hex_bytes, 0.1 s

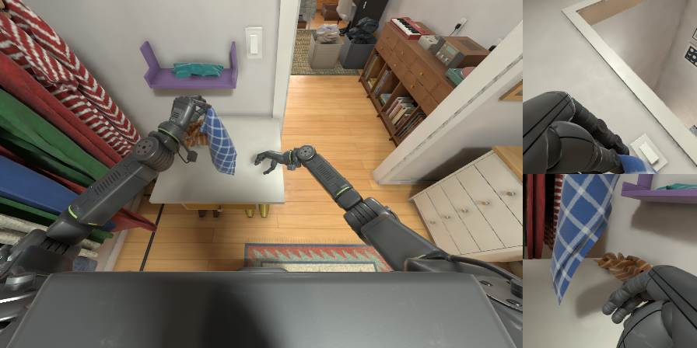R 0 609 420, -59 77 -23, -65 -29 71, 40, tips 13 14 104, 17 66 105, 4 66 105, -10 66 102, -23 68 92. L -164 330 446, 40 44 80, -19 90 -40, 0, tips 11 -36 105, 20 -43 106, 3 -43 107, -11 -38 102, -23 -40 92. Base. Head 0 57. Camera 1529, 0 84 54, 100 0 0

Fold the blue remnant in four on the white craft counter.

8278208227B489A8648208008008008008008008008008008008008008008008007FB7E47FB80883B821FE3800800800800800800800800800800800800800800800800800800800800
